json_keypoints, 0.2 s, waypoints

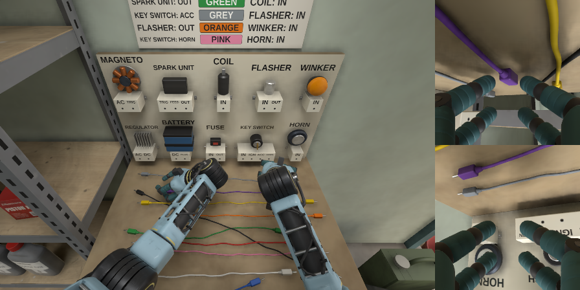R 583 -189 924, 74 -27 -62, 34 94 0, 23, tips 19 -19 131, 19 20 131, -19 20 131, -19 -20 131. L 578 175 851, 29 73 -62, -93 37 0, 23, tips 19 20 131, 19 -20 131, -19 -19 131, -19 19 131. Base. Head 0 41. Camera 138 0 1420, 75 0 -66, 0 -100 0
{"right": {"points": [494.1, -156.1, 998.5, 575.4, -208.7, 924.5, 590.0, -168.4, 924.4], "thumb": [18.6, -19.2, 131.1], "index": [18.6, 19.9, 130.6], "middle": [-18.6, 19.6, 131.1], "ring": [-18.6, -19.5, 131.2]}, "left": {"points": [543.2, 87.5, 925.3, 557.8, 183.1, 851.1, 597.9, 167.3, 851.1], "thumb": [18.6, 19.7, 130.6], "index": [18.6, -19.7, 131.3], "middle": [-18.6, -19.2, 131.2], "ring": [-18.6, 19.1, 131.2]}, "base": [0.0, 0.0, 0.000], "head": [0.001, 0.714]}

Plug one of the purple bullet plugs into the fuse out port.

{"right": {"thumb": [18.6, -19.5, 131.0], "index": [18.6, 19.8, 130.7], "middle": [-18.6, 20.0, 130.8], "ring": [-18.6, -20.0, 130.8]}, "left": {"points": [543.5, 88.0, 921.8, 558.8, 182.4, 846.5, 597.1, 167.2, 846.5], "thumb": [18.6, 17.7, 131.1], "index": [18.6, -17.1, 131.3], "middle": [-18.6, -16.8, 131.2], "ring": [-18.6, 16.8, 131.2]}, "base": [0.0, 0.4, 0.000], "head": [0.003, 0.713]}
